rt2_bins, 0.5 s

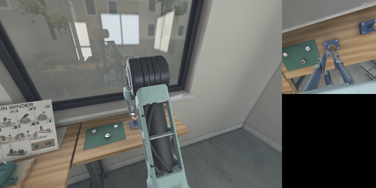R 552 -92 135, -1 0 -100, -12 -99 0, 24. Base. Camera 3 97 592, 80 -37 -48, -42 -91 0

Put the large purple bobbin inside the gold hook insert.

0 132 115 116 128 128 128 225 128 128 128
